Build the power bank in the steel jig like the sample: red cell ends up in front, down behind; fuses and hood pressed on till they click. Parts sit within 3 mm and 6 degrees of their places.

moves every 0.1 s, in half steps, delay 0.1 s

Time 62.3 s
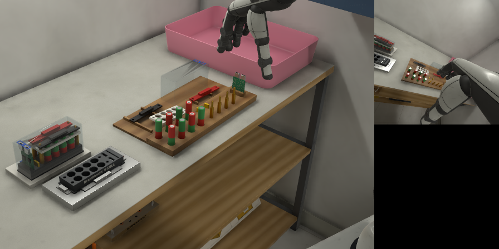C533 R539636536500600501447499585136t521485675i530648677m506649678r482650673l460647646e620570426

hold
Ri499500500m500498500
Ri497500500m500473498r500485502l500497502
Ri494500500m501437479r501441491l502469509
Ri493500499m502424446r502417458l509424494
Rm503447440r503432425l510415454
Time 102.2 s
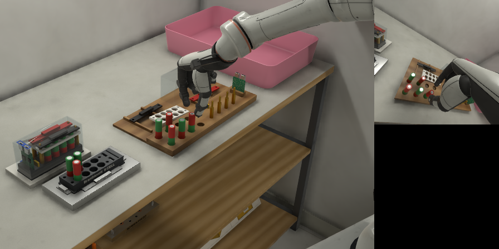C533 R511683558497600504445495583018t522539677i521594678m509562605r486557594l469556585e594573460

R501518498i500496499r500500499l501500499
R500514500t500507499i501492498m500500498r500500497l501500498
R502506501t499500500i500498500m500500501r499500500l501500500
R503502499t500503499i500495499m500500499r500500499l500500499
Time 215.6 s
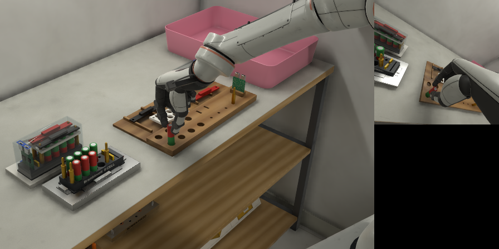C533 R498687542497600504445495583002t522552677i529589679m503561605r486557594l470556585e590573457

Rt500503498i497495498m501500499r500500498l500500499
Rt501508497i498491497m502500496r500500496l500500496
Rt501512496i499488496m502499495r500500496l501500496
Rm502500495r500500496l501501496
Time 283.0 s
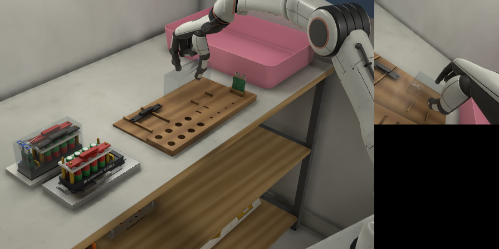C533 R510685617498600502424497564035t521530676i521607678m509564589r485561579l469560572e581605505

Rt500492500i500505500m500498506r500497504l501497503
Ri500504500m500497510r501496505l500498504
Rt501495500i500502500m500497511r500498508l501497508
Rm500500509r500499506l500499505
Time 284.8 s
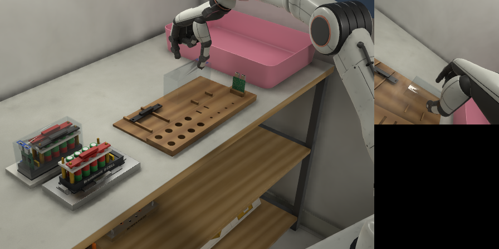C533 R510675617498600502424497564045t522521677i521613678m509561605r486557594l470555584e582604504

Rt500471500i500530498
Rt500473497i501523496
hold
hold
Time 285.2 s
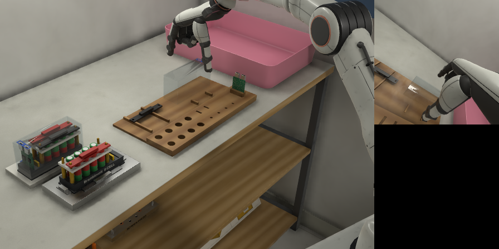C533 R510675617498600502424497564094t521488676i522646677m509561605r486557594l470555584e581604504

hold
hold
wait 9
R501486498499502502500t500506501i499495502
R500474496499504502500
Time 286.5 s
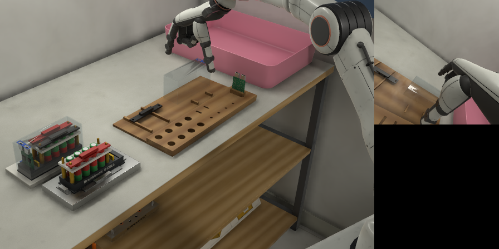C533 R510674617498600501424497565097t521486676i522647676m509561605r486557594l470555584e582603504

R494458489500512500500t500504501
R487454481500520500500t500504501i500495501
R481458474499528502500t500509500i500491500
R478472470497534501500t500512500i500489500
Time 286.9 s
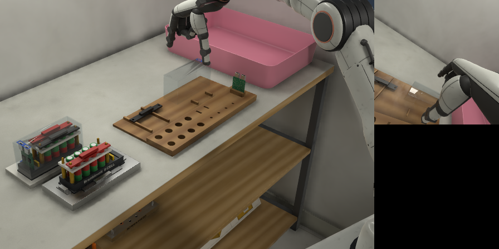C533 R507666613496600501434497575084t522494677i521638679m509561605r486557594l470555584e581598498

R475484469498536499500t500510499i500491499
R475490469500536500500t500511500i500489500
R475496469502536501500t500512500i500489500
R476500467499536502500t500513500i500488500
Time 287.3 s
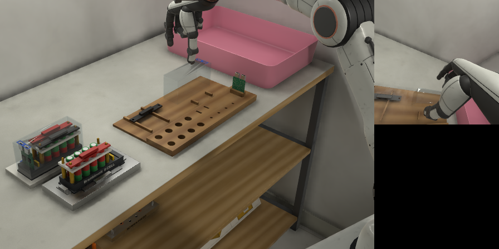C533 R501664607495600501457497590062t522509677i521623678m509561605r486557594l470555584e578593491

R476504467499536502500t500510500i500489498
R477506470500536500500t500509496i500488490
R477510468500536500500t500509489i502488481
R477514468500536500500t501510483i500496491
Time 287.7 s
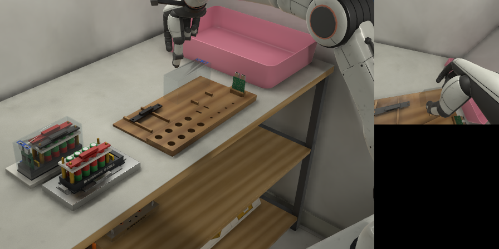C533 R496665600493600502484497599038t522524672i522605667m509561605r486557594l470555584e574591486

R476516467498536499500t500505488i501497491
R476520467498536499500t501503491
R477522470500536500500t501504496i501495494
R477524470499536502500t500501497i500500499
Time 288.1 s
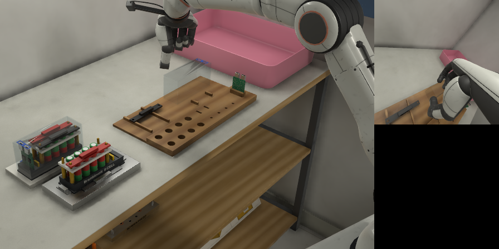C533 R490669594493600504511497599029t523531657i523601658m509561605r486557594l470555584e568594484

R477526468499538502500t501500499
R477530468500536500500t500499500
R476536467500536500500
R477542468500536500500
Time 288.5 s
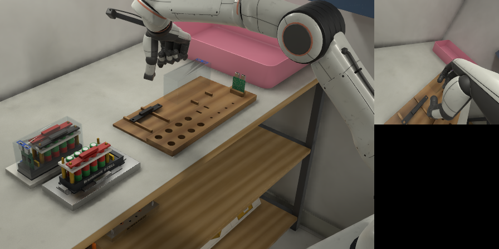C533 R485676587492599506539497592029t523531657i523602658m509561605r486557594l470555584e559600483

R477550468500536500500
R477558470499534502500
R482566476499528502500
R489564482500520500500
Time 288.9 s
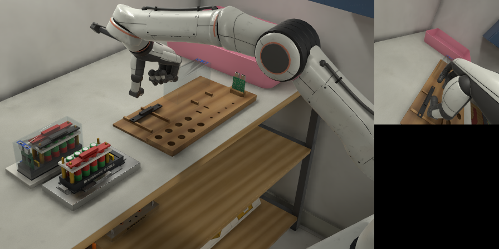C533 R479688581492599509560498580029t523531657i523602658m509561605r486557594l470555584e550610484

R496548489500510500500
R500530496
R503512499
hold
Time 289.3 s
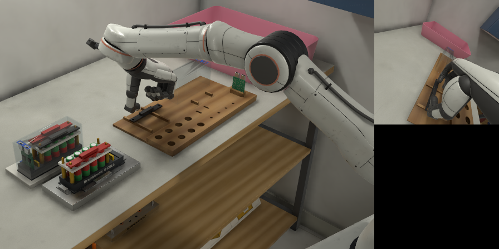C533 R479696580493599509564498577029t523531657i523602658m509561605r486557594l470555584e548614485

R503498499
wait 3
R503506499
R503514499
R503518499
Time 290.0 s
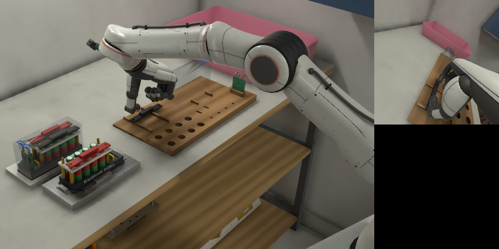C533 R479697580493599509564498577029t523531657i523602658m509561605r486557594l470555584e548615485

R502514501
R502510501
hold
R503498499
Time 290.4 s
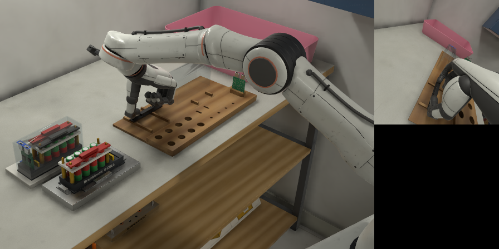C533 R479700580493599509564498577029t523531657i523602658m509561605r486557594l470555584e547616485

Rt500503498i500497499
R503498499t501505498i501495499
hold
Ri501496499
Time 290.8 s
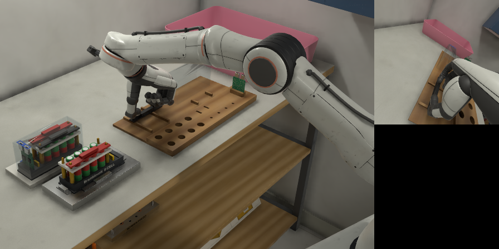C533 R479700580493599509564498577025t524534655i524598657m509561605r486557594l470555584e547615485

Rt499499501i500498499
Rt499501500i500496498m500500497r500500497l500501497
Rt500503499i501495498m500499495r500500496l501501496
Rt501506497i501493498r500500496
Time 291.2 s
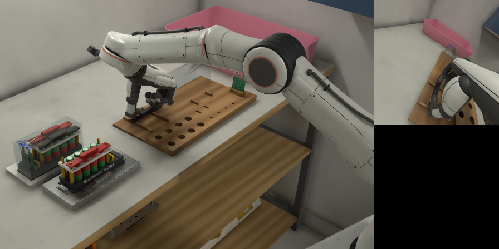C533 R479700580493599509564498577025t523533656i524598656m509561602r486557591l470556582e547615485

Rm500500495r500500496l501501496
Rm500500495r500500496
Rt500506498m500500496r500501496l500501497
R503496499m500500496r500501496l500501497
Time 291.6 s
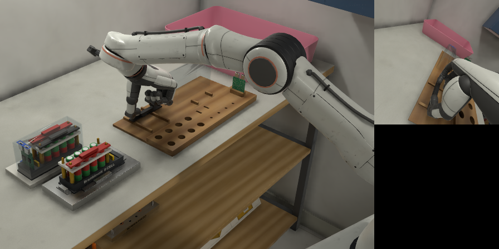C533 R479700580493599509564498577025t524533655i524597656m509561596r486557586l470557578e547615485

R503486499m500500496r500501496l500501497
R501474494
R492458479m500501497r500501497l500501497
R483450459
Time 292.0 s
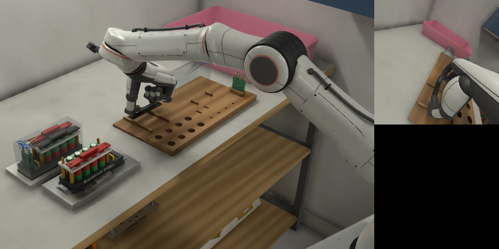C533 R478696578493599509564498577025t524533655i524597657m509561592r486558582l469558574e548613484

R473444439m500502498r499502498l500501498
R467446423498502499500
R461450412
R460456409m500501499r500502499
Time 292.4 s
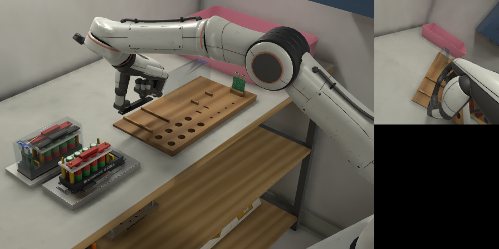C533 R470684563492599509564498576026t524533655i524597657m509563590r486560580l469559572e546609476

R458462408
R460464409
R457470406
R457472406
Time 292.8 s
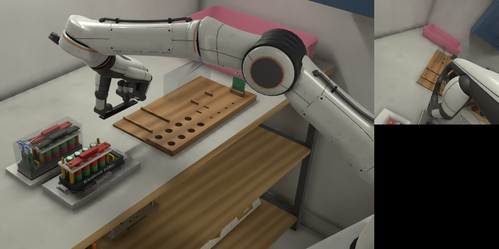C533 R461677543492599509565498576026t524533655i524597657m509564589r486561579l469559572e543607468

R456476403
R458480404
R458490404
R457496406
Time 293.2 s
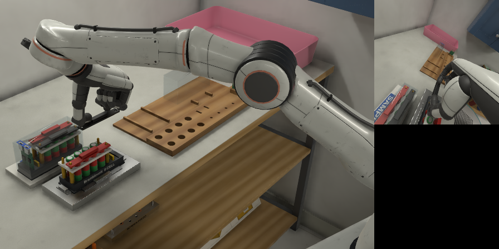C533 R451673522493599509565498576026t524533655i524597657m509564589r486561579l469559572e538611459

R464510420
R475522440
R487528466
R497524488
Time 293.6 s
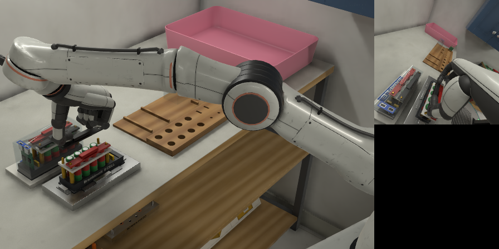C533 R444677509493599509565498576026t524533655i524597657m509564589r486561579l469559572e533617454

R502512496
hold
hold
hold
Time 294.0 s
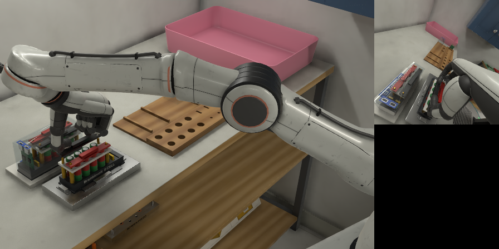C533 R444679508493599508564498576026t524533655i524597657m509564589r486561579l469559572e533617454

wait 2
R504498502
hold
R504496502500502500500
R504496500
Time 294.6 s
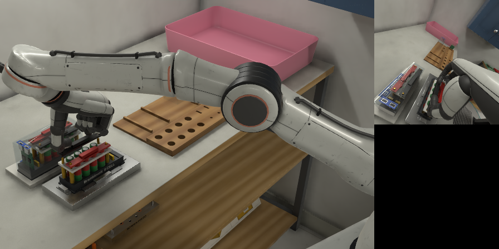C533 R444678508493599508565498576026t524533655i524597657m509564589r486561579l469559572e533617454

hold
hold
R503500499
R503504499499500502500
R504508500
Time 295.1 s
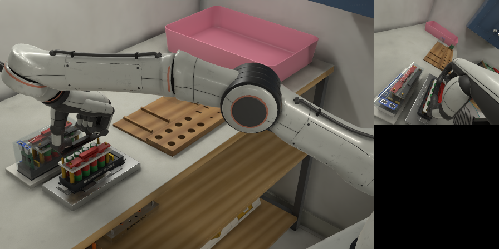C533 R444679509493599508565498576026t524533655i524597657m509564589r486561579l469559572e533617454

R504508500
R503508499
R503506499
R503504499
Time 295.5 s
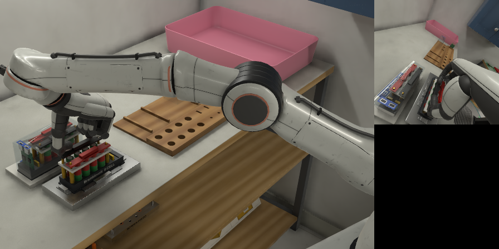C533 R444681509492599508565499576026t524533655i524597657m509564589r486561579l469559572e533617454

R503504499
R503504499
R503506499
hold
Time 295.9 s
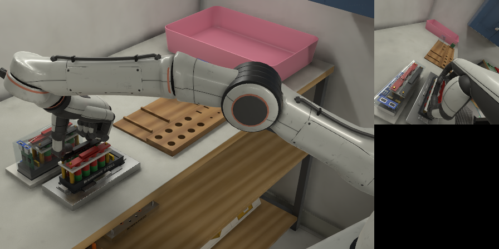C533 R444683509492599508565499576026t524533655i524597657m509564589r486561579l469559572e533617454

hold
R503500499
hold
R503498499
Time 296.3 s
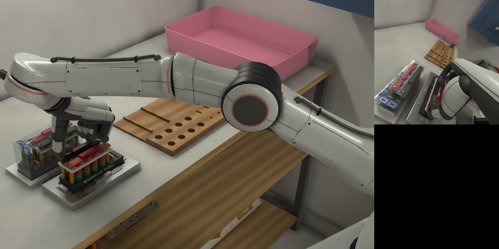C533 R444683509492599508565499576027t524533655i524597656m509564589r486561579l469559572e533617454

hold
hold
hold
hold
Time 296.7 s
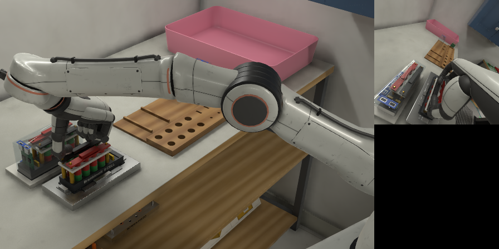C533 R444683508492599508565499576027t524533655i524597656m509564589r486561579l469559572e533617454

hold
Ri501494499
Rt500503499i500497499
Rt500499500i500501500
hold
Rt500498500i500502500
Rt500497500i500503500
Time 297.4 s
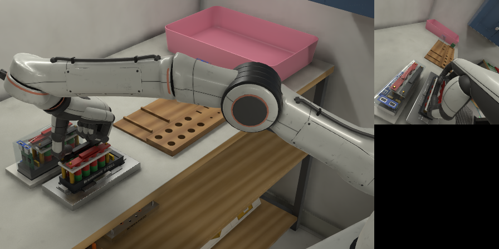C533 R444683508492599508565499576028t524532655i524598656m509564589r486561579l469559572e533617454

Rt499496503i499504502m500500501r500500501l500500501
Rt499499502m500499507r500500504l500499502
Rm500497510r500497508l501497507
R504490500t500502500m500498511r500495507l501498504
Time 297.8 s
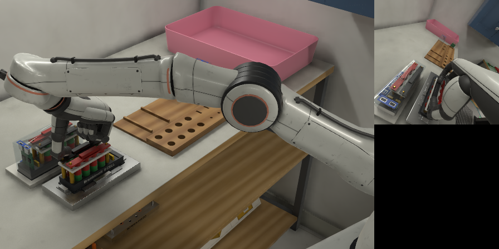C533 R444683508492599508565499576032t523529657i523602658m509562596r486560584l469558575e533617454

R504482500m500500508r500497507l501498507
R503468499m500501505r500499506l501499506
R503458499500502500500m500500503l501499506
R503458499r500500503
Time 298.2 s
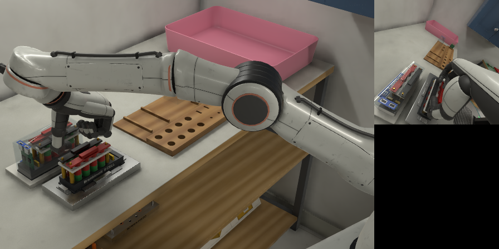C533 R444677508492599508566499576030t523530657i523602658m509562604r486557593l470556583e533617454

R503470499
R503484499
R504492502
hold
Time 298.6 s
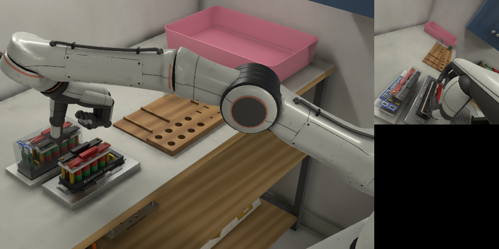C533 R444673509492599508566499575030t523531657i523602658m509561605r486557594l470555585e533617454

R503498499
hold
hold
Rt500499501i499502503
Rt501491511i498513513
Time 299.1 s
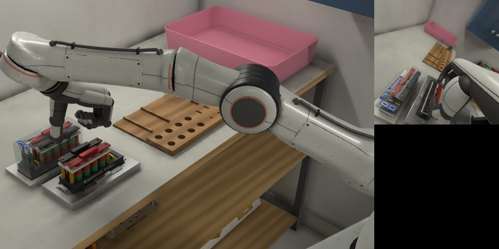C533 R444673508492599508566499575031t523530657i523603659m509561605r486557594l470555585e533618454

Rt502474519i498530519
Rt501462516i500538513
Rt499467506i501524504
Rt497482499i501513498
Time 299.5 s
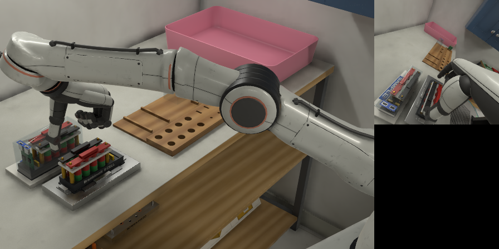C533 R444673509492599508566499575090t524492677i521644678m509561605r486557594l470555585e533618454

Rt498492498
hold
hold
hold
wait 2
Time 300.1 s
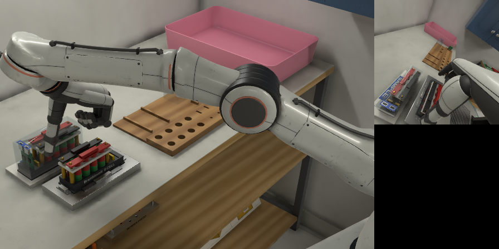C533 R444673509492599508566499575100t522484675i521648676m509561605r486557594l470555585e533618454

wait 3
R509488504500498500500t499504501i500498500
R515478511500494500500t499506502i500498501
R530470527500488500500t500509502i500493502m500500498r500500498l500500498
R546470543500482500500t500501501i500498501m500500501r499500500l501500500
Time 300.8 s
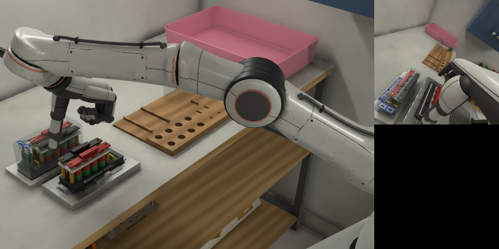C533 R447670511493599508562499578092t521490677i521645677m509562604r486557593l470555584e537611455

R563472559498476499500r500500501l500500501
R572476568498470499500t500500499i500497500r500500501l500500501
R577482572500468500500t500509500i500490500
R581484574501468498500t500512500i500488500
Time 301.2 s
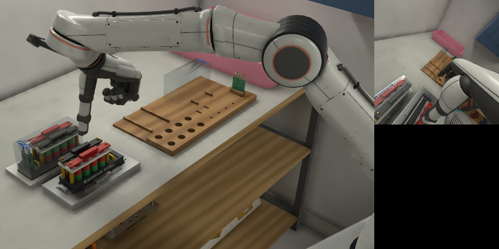C533 R462665526492600505543499590085t521493677i521638678m509561606r486557594l470555585e555591458

R579488573501468498500t500512500i500489500
R581490579501466498500t500512500i500488500
R579492578501468498500t500512500i500488500
R579492578501468498500t500512500i500489500
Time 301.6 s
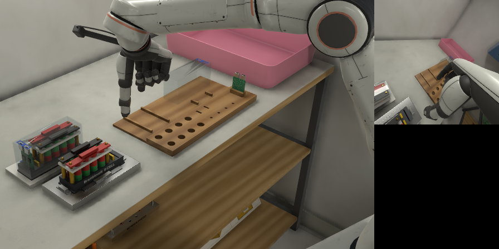C533 R478664542493600502520499598061t521509677i521622678m509561606r486557594l470555585e571581460

R580494576503468499500t500511500i500488500
R583496579503466497500t500510500i500488500
R579498578503468497500t500510500i500488500
R579500578503468499500t500509500i500495500
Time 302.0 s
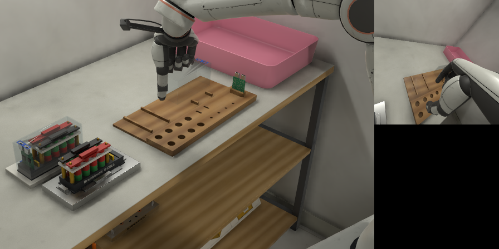C533 R495664559495600502494498600040t521523677i521606678m509561606r486557594l470555585e583576462

R580500576503468499500t500508500i500495500
R580500576503468499500t500501500i500495500m500500499r500500499l500500499
R578502575503468499500t500499500i500498500r500501500l501500500
R574504573503470499500t500501500i500499500m499500500r500501500
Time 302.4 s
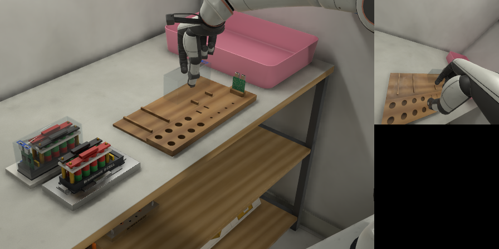C533 R512665575496600501469498595032t521528677i522601678m509561605r486557593l470555584e591575465

R570506569503472499500t500501500r500500501
R569506566503472499500t500502500i500499500
R570506567502470501500t500502500i499500500
R570510567502470501500
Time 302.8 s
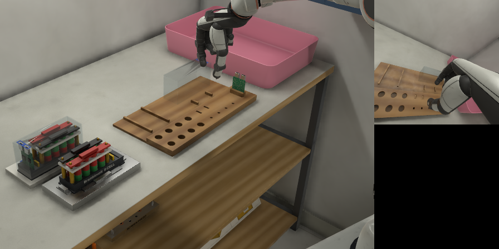C533 R527667590497600501449498586030t521530677i522601678m508561605r486557594l470555585e594577474

R572514568503470499500
R573518571503470499500
R570522569503470499500
R561530559502474501500
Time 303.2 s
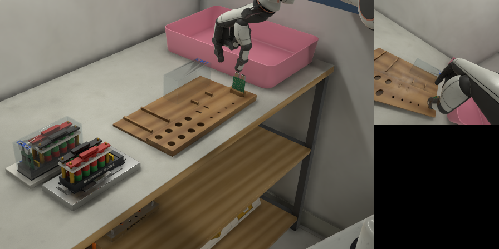C533 R543671606498600502430497572030t521531677i521601678m508561605r486557594l470555585e597584488

R545532540502482501500
R526528521502490501500
R510520507503496499500
R502508501
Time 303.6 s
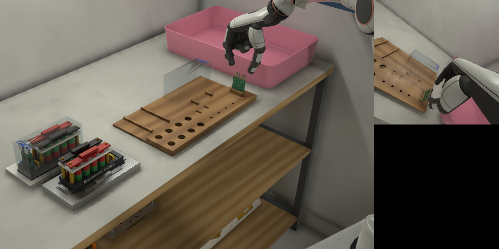C533 R549677612498600502424497565029t521531677i521601678m508561605r486557594l470555585e599589495

hold
hold
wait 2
R499498497
R497498497
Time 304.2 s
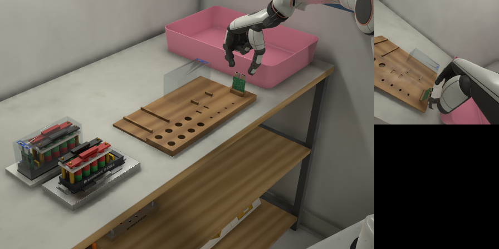C533 R549677612498600503424497565029t521531677i521601678m508561605r486557594l470555585e599589495

hold
hold
R501508498
R501518498
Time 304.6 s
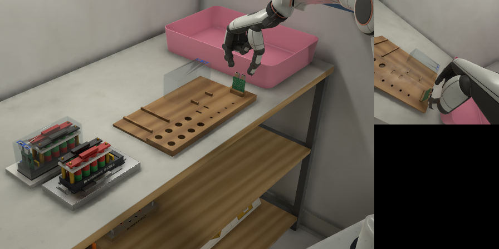C533 R549678612498600503424497565029t521531677i521601678m508561605r486557594l470555585e599589495

R501522498
R501520498t500503500i500498500
R501518498t500504499i500496499r500500499l500500499
R501514498t500502500i500498500l499500500
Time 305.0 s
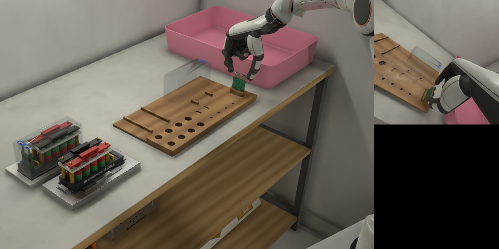C533 R549683612498600502424497565026t521533677i521600678m508561605r486557594l470555585e598590496

R501506498t500503499i500496499m500501500l500500499
R501502498t501506499i501492499m500500497r500501497l500501497
Rt500499500i499500500m500501500r500500501l501500500
Ri499503501r500500501
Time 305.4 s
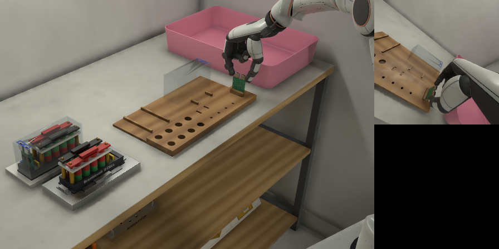C533 R549684612498600503424497565020t522537676i522595677m509561603r486557592l470556583e598590496

Rt499499501i499500501
Rt500503501i500495500m500500501l500500501
Rt500505500i500493499
Rt500505500i500493500
